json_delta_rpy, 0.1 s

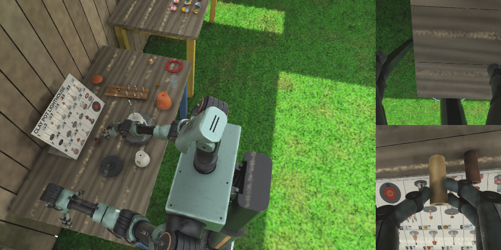R 688 -313 82, 76 -8 -64, 10 99 0, 15, tips 0 -17 145, 12 14 146, -12 16 147. L 601 159 212, 0 0 -100, 0 -100 0, 126, tips 0 75 145, 12 -74 147, -12 -74 147. Base. Camera 38 290 1444, 12 -48 -87, -97 -24 0

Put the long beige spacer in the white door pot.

{"right": {"position": {"x": -1.4, "y": -1.0, "z": 4.5}, "grip": 0.00}}
